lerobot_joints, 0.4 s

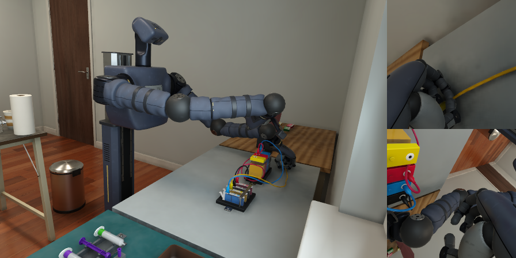R joints 84 2 -71 38 -47 94 -13, 590 115 239, 2 97 -23, -85 -10 -51, 6, tips 18 32 107, 18 63 108, 6 44 75, -10 40 66, -21 39 59. L joints 45 19 -33 70 0 -85 44, 679 290 -3, -7 20 -98, -88 -47 -3, 0, tips 19 -41 104, 20 -49 105, 6 -44 70, -9 -40 62, -21 -39 56. Torso joints 605. Base. Camera 858 -922 469, -48 84 -25, 86 51 6
{"right_j1.pos": 84.4, "right_j2.pos": 2.0, "right_j3.pos": -71.4, "right_j4.pos": 38.0, "right_j5.pos": -47.2, "right_j6.pos": 93.8, "right_j7.pos": -12.6, "right_grip.pos": 7, "right_thumb_x.pos": 17.7, "right_thumb_y.pos": 31.7, "right_thumb_z.pos": 106.7, "right_index_x.pos": 17.8, "right_index_y.pos": 62.7, "right_index_z.pos": 107.9, "right_middle_x.pos": 5.8, "right_middle_y.pos": 43.5, "right_middle_z.pos": 74.5, "right_ring_x.pos": -9.7, "right_ring_y.pos": 40.0, "right_ring_z.pos": 66.0, "right_little_x.pos": -21.0, "right_little_y.pos": 38.7, "right_little_z.pos": 59.4, "left_j1.pos": 45.2, "left_j2.pos": 18.7, "left_j3.pos": -32.7, "left_j4.pos": 70.2, "left_j5.pos": -0.4, "left_j6.pos": -84.7, "left_j7.pos": 44.3, "left_grip.pos": 0, "left_thumb_x.pos": 18.6, "left_thumb_y.pos": -41.4, "left_thumb_z.pos": 104.0, "left_index_x.pos": 20.0, "left_index_y.pos": -49.4, "left_index_z.pos": 104.6, "left_middle_x.pos": 6.4, "left_middle_y.pos": -43.8, "left_middle_z.pos": 70.3, "left_ring_x.pos": -9.4, "left_ring_y.pos": -40.3, "left_ring_z.pos": 62.2, "left_little_x.pos": -20.8, "left_little_y.pos": -39.3, "left_little_z.pos": 55.9, "t1.pos": 604.7, "forward.pos": 0.0, "left.pos": 0.0, "turn_left.pos": 0.0}

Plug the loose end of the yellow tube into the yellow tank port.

{"right_j1.pos": 84.4, "right_j2.pos": 1.9, "right_j3.pos": -71.4, "right_j4.pos": 37.7, "right_j5.pos": -47.2, "right_j6.pos": 93.8, "right_j7.pos": -12.7, "right_grip.pos": 7, "right_thumb_x.pos": 17.7, "right_thumb_y.pos": 31.6, "right_thumb_z.pos": 106.7, "right_index_x.pos": 18.1, "right_index_y.pos": 62.7, "right_index_z.pos": 108.2, "right_middle_x.pos": 5.7, "right_middle_y.pos": 43.7, "right_middle_z.pos": 74.8, "right_ring_x.pos": -9.8, "right_ring_y.pos": 40.0, "right_ring_z.pos": 65.8, "right_little_x.pos": -20.7, "right_little_y.pos": 38.6, "right_little_z.pos": 59.3, "left_j1.pos": 46.8, "left_j2.pos": 19.0, "left_j3.pos": -31.9, "left_j4.pos": 72.4, "left_j5.pos": 0.3, "left_j6.pos": -88.0, "left_j7.pos": 42.8, "left_grip.pos": 0, "left_thumb_x.pos": 19.0, "left_thumb_y.pos": -51.4, "left_thumb_z.pos": 99.2, "left_index_x.pos": 21.4, "left_index_y.pos": -40.0, "left_index_z.pos": 100.9, "left_middle_x.pos": 6.4, "left_middle_y.pos": -43.9, "left_middle_z.pos": 65.3, "left_ring_x.pos": -10.4, "left_ring_y.pos": -40.3, "left_ring_z.pos": 58.7, "left_little_x.pos": -20.6, "left_little_y.pos": -39.8, "left_little_z.pos": 52.7, "t1.pos": 604.8, "forward.pos": 0.0, "left.pos": 0.0, "turn_left.pos": 0.0}
